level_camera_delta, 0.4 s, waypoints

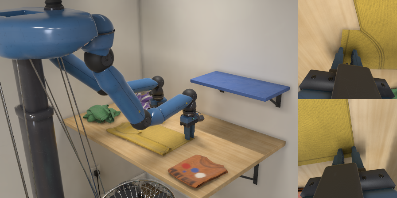R 181 800 1601, 0 100 0, 71 -1 71, 24. L 28 800 1853, 0 100 0, -97 0 -24, 24. Base. Camera 815, -1 34 94, 100 4 0

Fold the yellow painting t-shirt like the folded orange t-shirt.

R498503497500500501490 L497504499500500500490 B500500500
